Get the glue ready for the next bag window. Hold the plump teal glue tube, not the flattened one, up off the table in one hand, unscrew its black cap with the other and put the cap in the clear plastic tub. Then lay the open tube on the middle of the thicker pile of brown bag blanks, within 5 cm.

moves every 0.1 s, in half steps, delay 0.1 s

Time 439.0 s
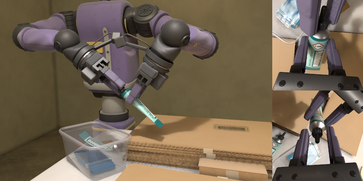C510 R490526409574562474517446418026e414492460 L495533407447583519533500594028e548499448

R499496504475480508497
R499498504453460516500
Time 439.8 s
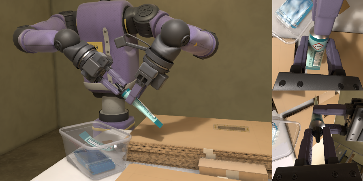C510 R490526409574562474566426511016e414494461 L495533407447583519533500594028e548499448

R499498504425436526500
R499498504423436528500
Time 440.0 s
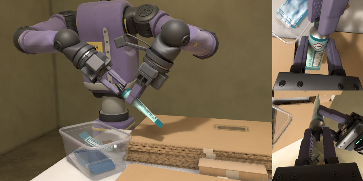C510 R490526409574562474566441547015e415494461 L495533407447583519533500594028e548499448

R499498504423438528500
R497498503425438526500
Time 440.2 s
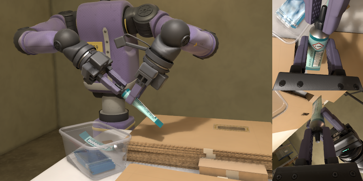C510 R490526409574562474556466576015e415495461 L495533407447583519533500594028e548499448

R497498503425436526497
R497498503425436526500
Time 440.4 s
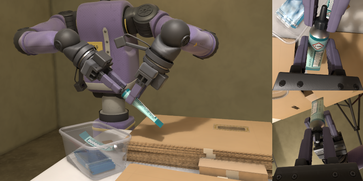C510 R490526409574562474537495593015e415495461 L495533407447583518533500594028e548499448

R499498504425438526500
R500498503423438528500
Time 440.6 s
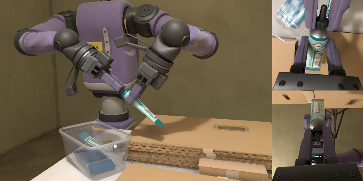C510 R490526409574562474513525596015e415496461 L495533407447583518533500594028e548499448

R499498502423438528500
R499498502425438526500
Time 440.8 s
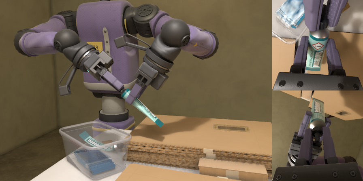C510 R490526409574562474487551585015e415496461 L496533407447583518533500594028e548499448

R500498503425436526500
R499498504425436526500
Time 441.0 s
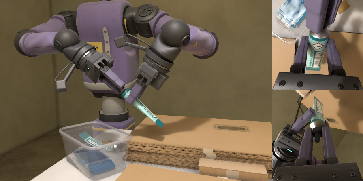C510 R490526409574562474463570561015e415496461 L496533407447583518533500594028e548499448

R499498504425438526500
R500498503423438528500
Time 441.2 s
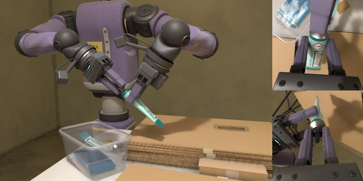C510 R490526409574562474444578528015e415497462 L496533407447583518533500594028e548499448

R500498503427440526500
R499498502445454520500
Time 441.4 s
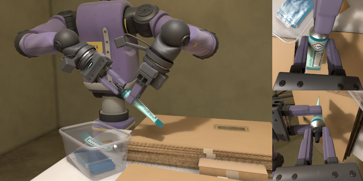C510 R490526409574562474436577501015e415497462 L496533407447583518533500594028e548499448

R497498503464472512500
R495496506482486506500
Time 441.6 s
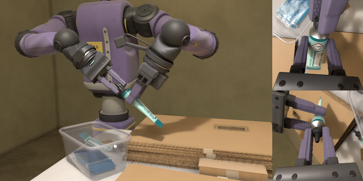C510 R490526409574562474433567468015e415497462 L496533407447583518533500594028e548499448

R492492507
hold
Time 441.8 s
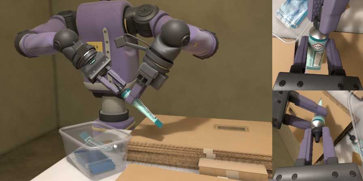C510 R489526409574562474433564463015e414497462 L495533407447583519533500594028e548499448

hold
hold
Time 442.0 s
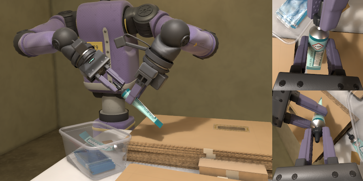C510 R489525409574562474433564463015e414496462 L495533408447583519533500594028e548499448

R495494506500500500496
R489490507500500500508
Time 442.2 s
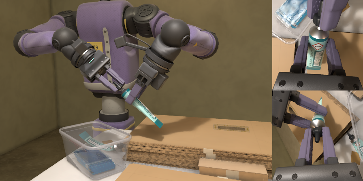C510 R489525409574562474433564463015e414496462 L496533407447583519533500594028e548499448

R481484511
R477480512
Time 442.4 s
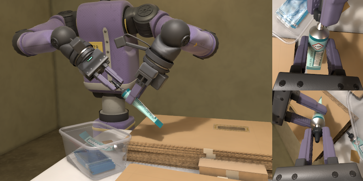C510 R487523410574562474433564463015e412496462 L495533407447583519533500594028e548499448

R474484513506506502500 L502498504
R474494510518516507500 L506500505497502497500
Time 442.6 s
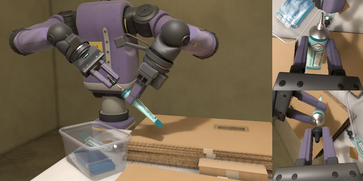C510 R484522411573563474432564465015e409494463 L496533408447583519533500594028e548499448

R475508508531528512500 L520506514492508494500
R478520505541540516500 L538510520488514490500
